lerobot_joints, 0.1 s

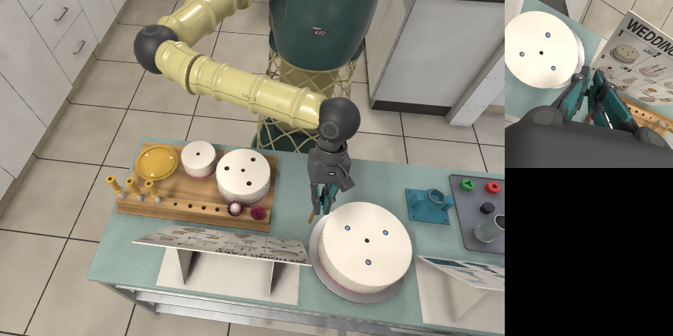R joints 93 24 94 95 -101 -86 58, 818 48 299, 28 5 -96, 20 -98 1, 9. Torso joints 678. Camera 1182 -50 991, -53 -10 -84, -18 98 -1
{"j1.pos": 93.4, "j2.pos": 24.3, "j3.pos": 93.8, "j4.pos": 94.5, "j5.pos": -101.0, "j6.pos": -86.5, "j7.pos": 58.5, "grip.pos": 8, "t1.pos": 677.8}

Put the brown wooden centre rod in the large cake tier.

{"j1.pos": 93.8, "j2.pos": 19.2, "j3.pos": 93.8, "j4.pos": 90.8, "j5.pos": -100.8, "j6.pos": -85.7, "j7.pos": 57.5, "grip.pos": 0, "t1.pos": 677.3}
